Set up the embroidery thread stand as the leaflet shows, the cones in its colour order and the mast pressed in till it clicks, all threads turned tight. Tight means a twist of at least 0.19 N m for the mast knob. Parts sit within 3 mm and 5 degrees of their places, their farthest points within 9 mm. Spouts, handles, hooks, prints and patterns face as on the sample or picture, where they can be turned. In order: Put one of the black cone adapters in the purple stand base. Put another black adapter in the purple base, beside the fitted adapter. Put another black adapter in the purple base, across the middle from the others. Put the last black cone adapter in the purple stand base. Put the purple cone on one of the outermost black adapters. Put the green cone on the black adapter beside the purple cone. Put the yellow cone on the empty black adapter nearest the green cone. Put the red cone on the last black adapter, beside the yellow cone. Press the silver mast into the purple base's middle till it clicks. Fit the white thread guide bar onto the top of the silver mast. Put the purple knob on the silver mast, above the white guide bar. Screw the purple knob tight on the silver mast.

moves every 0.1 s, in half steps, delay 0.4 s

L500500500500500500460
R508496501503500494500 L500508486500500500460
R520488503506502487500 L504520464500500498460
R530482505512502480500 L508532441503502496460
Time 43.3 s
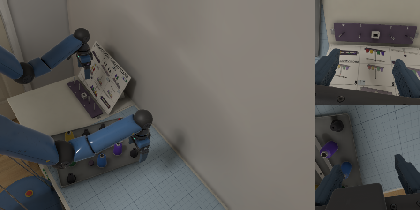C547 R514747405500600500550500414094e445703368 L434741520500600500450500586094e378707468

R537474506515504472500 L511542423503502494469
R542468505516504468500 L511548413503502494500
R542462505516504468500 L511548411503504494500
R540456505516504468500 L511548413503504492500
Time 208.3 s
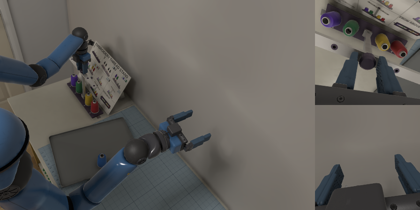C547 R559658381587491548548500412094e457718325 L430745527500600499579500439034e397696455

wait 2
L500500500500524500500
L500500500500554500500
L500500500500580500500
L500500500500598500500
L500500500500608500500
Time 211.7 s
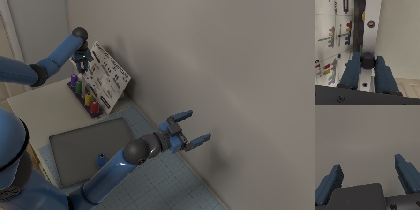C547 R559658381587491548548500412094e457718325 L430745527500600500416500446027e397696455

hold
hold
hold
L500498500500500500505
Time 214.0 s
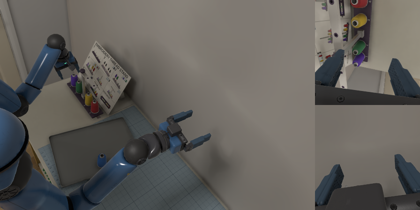C547 R559658381587491548548500412094e457718325 L420732503511597524416522450082e384715427

hold
hold
hold
hold
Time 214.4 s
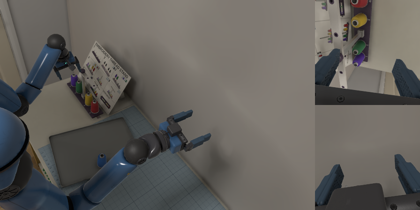C547 R559658381587491548548500412094e457718325 L419732503511597523416522450093e384715427

hold
hold
hold
L500500500
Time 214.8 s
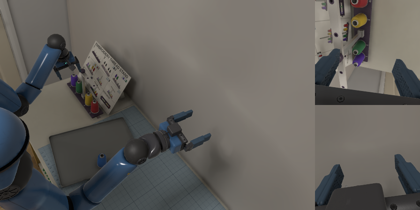C547 R559658381587492548548500412094e457718325 L420732504511597523416522450093e384715427

hold
hold
hold
hold
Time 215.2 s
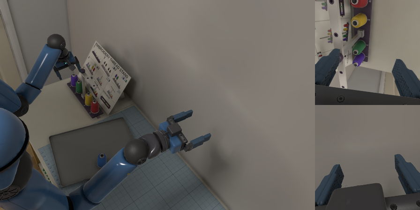C547 R559658381587491548548500412094e457718325 L419732503511597523416522450093e384715427

hold
hold
hold
hold
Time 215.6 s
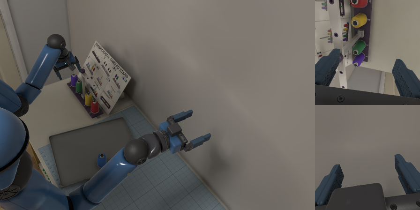C547 R559658381587491548548500412094e457718325 L420732504511597523416522450093e384715427

done
